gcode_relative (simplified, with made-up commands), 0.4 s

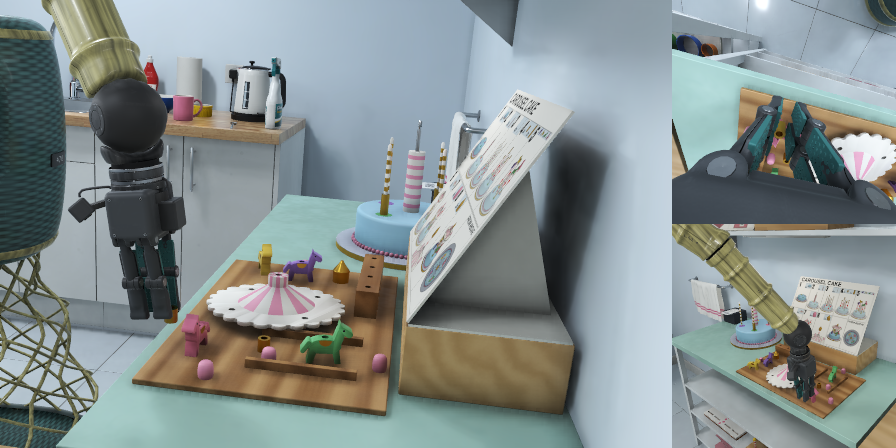R 603 -613 916, 15 -1 -99, 9 100 0, 15. Base. Camera 852 -1409 1244, -4 97 -25, 100 6 8

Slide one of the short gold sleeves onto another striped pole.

G91 G1 X37.3 Y47.9 Z28.9 A-0.3 B0.0 C10.5 S0.0
